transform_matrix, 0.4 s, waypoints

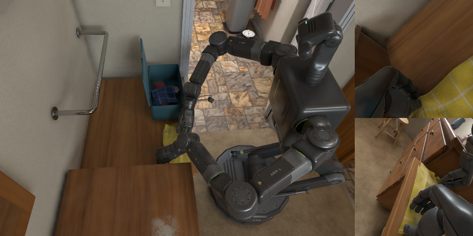R 474 -47 17, 15 1 -99, 5 100 2, 31, tips 15 24 124, 21 69 125, 4 70 125, -12 70 122, -28 72 109. L 571 134 30, -7 -1 -100, -100 -5 7, 0, tips 14 -37 125, 22 -51 126, 3 -49 126, -13 -47 122, -28 -49 109. Base. Camera 544 628 1021, -2 -60 -80, -100 -1 3
right matrix: -0.987 0.049 0.152 0.474 0.051 0.999 0.011 -0.047 -0.151 0.019 -0.988 0.017; gripper: 0.031; thumb: 0.015 0.024 0.124; index: 0.021 0.069 0.125; middle: 0.004 0.070 0.125; ring: -0.012 0.070 0.122; little: -0.028 0.072 0.109
left matrix: 0.051 -0.996 -0.066 0.571 -0.999 -0.051 -0.008 0.134 0.005 0.067 -0.998 0.030; gripper: 0.000; thumb: 0.014 -0.037 0.125; index: 0.022 -0.051 0.126; middle: 0.003 -0.049 0.126; ring: -0.013 -0.047 0.122; little: -0.028 -0.049 0.109
base: 0.000 0.000 0.000

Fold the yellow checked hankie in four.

right matrix: -0.988 0.059 0.145 0.474 0.061 0.998 0.004 -0.047 -0.145 0.013 -0.989 0.013; thumb: 0.015 0.023 0.124; middle: 0.004 0.071 0.125; little: -0.027 0.073 0.109
left matrix: 0.051 -0.996 -0.076 0.570 -0.999 -0.050 -0.009 0.134 0.006 0.076 -0.997 0.030; thumb: 0.018 -0.067 0.113; index: 0.020 -0.036 0.119; middle: 0.005 -0.039 0.121; ring: -0.013 -0.048 0.122
